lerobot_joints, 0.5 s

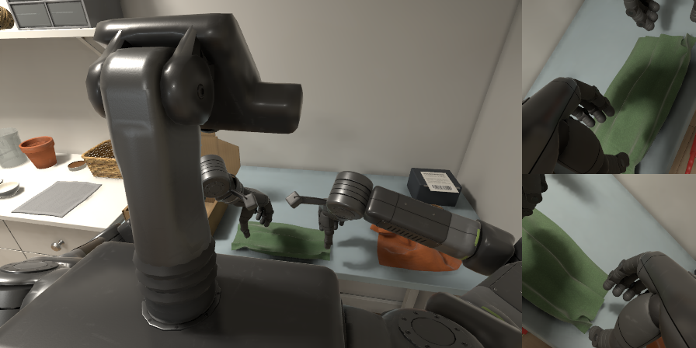R joints 80 50 -69 130 50 -89 67, 459 -151 68, 1 0 -100, 99 11 1, 48, tips 15 15 124, 21 79 125, 4 78 125, -13 79 122, -27 81 109. L joints 63 23 -48 119 46 -96 32, 465 28 66, 0 1 -100, -81 59 1, 48, tips 15 -15 125, 21 -78 125, 4 -78 126, -13 -79 122, -28 -81 109. Torso joints 190. Base. Camera -103 -110 567, 85 18 -50, 18 -98 -4
{"right_j1.pos": 80.1, "right_j2.pos": 49.8, "right_j3.pos": -68.6, "right_j4.pos": 130.1, "right_j5.pos": 49.9, "right_j6.pos": -89.0, "right_j7.pos": 67.5, "right_grip.pos": 50, "right_thumb_x.pos": 15.0, "right_thumb_y.pos": 15.3, "right_thumb_z.pos": 124.1, "right_index_x.pos": 21.2, "right_index_y.pos": 78.7, "right_index_z.pos": 125.4, "right_middle_x.pos": 3.9, "right_middle_y.pos": 78.4, "right_middle_z.pos": 125.0, "right_ring_x.pos": -12.6, "right_ring_y.pos": 79.2, "right_ring_z.pos": 121.7, "right_little_x.pos": -27.3, "right_little_y.pos": 81.0, "right_little_z.pos": 109.5, "left_j1.pos": 62.8, "left_j2.pos": 23.3, "left_j3.pos": -48.0, "left_j4.pos": 118.8, "left_j5.pos": 45.6, "left_j6.pos": -95.6, "left_j7.pos": 31.6, "left_grip.pos": 50, "left_thumb_x.pos": 14.9, "left_thumb_y.pos": -15.0, "left_thumb_z.pos": 124.6, "left_index_x.pos": 20.9, "left_index_y.pos": -78.2, "left_index_z.pos": 125.3, "left_middle_x.pos": 4.3, "left_middle_y.pos": -78.1, "left_middle_z.pos": 125.8, "left_ring_x.pos": -12.6, "left_ring_y.pos": -78.7, "left_ring_z.pos": 121.7, "left_little_x.pos": -27.5, "left_little_y.pos": -80.8, "left_little_z.pos": 109.5, "t1.pos": 189.9, "forward.pos": 0.0, "left.pos": 0.0, "turn_left.pos": 0.0}

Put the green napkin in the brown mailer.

{"right_j1.pos": 81.1, "right_j2.pos": 56.6, "right_j3.pos": -64.7, "right_j4.pos": 126.2, "right_j5.pos": 52.8, "right_j6.pos": -79.4, "right_j7.pos": 55.8, "right_grip.pos": 50, "right_thumb_x.pos": 15.2, "right_thumb_y.pos": 15.5, "right_thumb_z.pos": 124.8, "right_index_x.pos": 21.0, "right_index_y.pos": 78.5, "right_index_z.pos": 125.6, "right_middle_x.pos": 4.0, "right_middle_y.pos": 78.2, "right_middle_z.pos": 124.8, "right_ring_x.pos": -12.6, "right_ring_y.pos": 79.2, "right_ring_z.pos": 121.7, "right_little_x.pos": -27.3, "right_little_y.pos": 81.1, "right_little_z.pos": 109.5, "left_j1.pos": 67.4, "left_j2.pos": 20.1, "left_j3.pos": -47.6, "left_j4.pos": 103.7, "left_j5.pos": 67.7, "left_j6.pos": -86.6, "left_j7.pos": -5.4, "left_grip.pos": 50, "left_thumb_x.pos": 15.0, "left_thumb_y.pos": -14.5, "left_thumb_z.pos": 124.4, "left_index_x.pos": 20.8, "left_index_y.pos": -78.1, "left_index_z.pos": 125.1, "left_middle_x.pos": 4.4, "left_middle_y.pos": -78.0, "left_middle_z.pos": 126.6, "left_ring_x.pos": -12.5, "left_ring_y.pos": -78.9, "left_ring_z.pos": 121.7, "left_little_x.pos": -27.2, "left_little_y.pos": -80.9, "left_little_z.pos": 109.5, "t1.pos": 189.9, "forward.pos": 0.0, "left.pos": 0.0, "turn_left.pos": 0.0}
